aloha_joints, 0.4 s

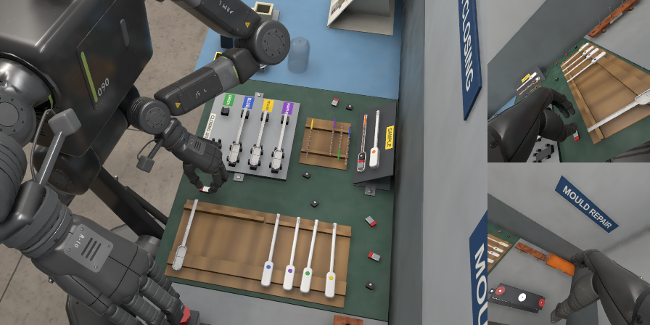R joints 40 111 -9 125 105 -74 31, 310 -384 494, 0 0 -100, 100 0 0, 96, tips 15 -12 123, 21 106 124, 4 106 125, -13 107 122, -28 104 102. L joints 46 19 -117 129 1 -114 124, 195 51 65, 2 0 -100, -98 -18 -2, 14, tips 15 -32 125, 24 -61 125, 7 -62 126, -10 -40 66, -21 -39 59. Torso joints 380. Base. Camera 532 -590 1102, -22 56 -80, 93 35 0
[0.802, 0.338, -2.038, 2.259, 0.024, -1.991, 2.160, 0.15, 0.015, -0.032, 0.125, 0.024, -0.061, 0.125, 0.007, -0.062, 0.126, -0.010, -0.040, 0.066, -0.021, -0.039, 0.059, 0.705, 1.941, -0.160, 2.188, 1.827, -1.283, 0.539, 1.00, 0.015, -0.012, 0.123, 0.021, 0.106, 0.124, 0.004, 0.106, 0.125, -0.013, 0.107, 0.122, -0.028, 0.104, 0.102, 0.380, 0.000, 0.000, 0.000]

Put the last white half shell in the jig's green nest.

[0.879, 0.007, -2.097, 2.015, 0.244, -1.991, 2.328, 0.15, 0.015, -0.032, 0.124, 0.024, -0.061, 0.126, 0.007, -0.062, 0.126, -0.010, -0.040, 0.065, -0.021, -0.039, 0.059, 0.704, 1.941, -0.160, 2.191, 1.826, -1.283, 0.543, 1.00, 0.015, -0.012, 0.123, 0.021, 0.106, 0.124, 0.004, 0.106, 0.125, -0.013, 0.107, 0.122, -0.028, 0.104, 0.102, 0.380, 0.000, 0.000, 0.000]
